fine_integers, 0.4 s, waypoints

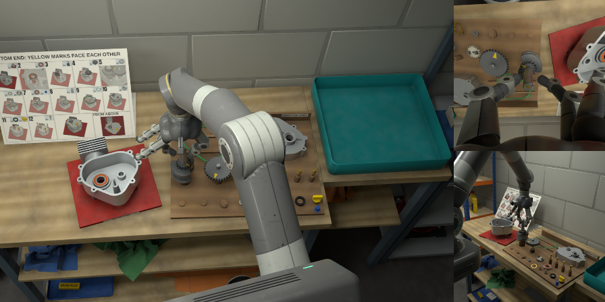R 652 140 181, -1 0 -100, 22 98 0, 33, tips 0 -29 176, 30 122 159, 0 27 178, -30 122 159. Base. Camera -160 240 1441, 52 -15 -84, -21 -98 4
65156,13965,18078,-3449,-31174,-13,3311,0,-2922,17567,3034,12223,15925,0,2718,17799,-3034,12230,15920,0,0,0

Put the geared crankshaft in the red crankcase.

65147,13961,18096,-3447,-31177,-13,1911,0,-2220,17564,3034,12534,15708,0,1891,17803,-3034,12430,15720,1,0,0
